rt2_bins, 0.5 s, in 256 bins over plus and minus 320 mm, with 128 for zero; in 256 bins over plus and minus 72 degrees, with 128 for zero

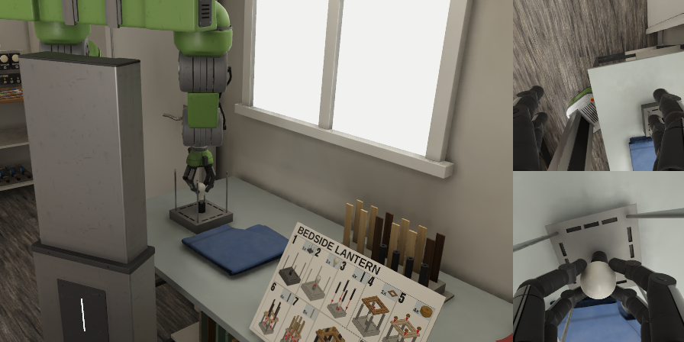R 548 36 127, -1 -1 -100, 78 -62 0, 25, tips 19 -21 146, 18 20 146, -18 19 146, -18 -19 146. L 470 422 339, 0 -1 -100, 75 -66 0, 126, tips 18 74 147, 18 -74 147, -18 -74 147, -18 74 147. Base. Camera -1012 -714 826, 89 30 -34, 34 -94 4

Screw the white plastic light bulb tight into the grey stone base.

0 128 128 127 128 128 128 235 128 128 128 128 129 128 128 129 128 128 127 128 128 128 128 128 128 128 0 128 128 128 128 128 128 128 128 128 128 128 128 128 128 128
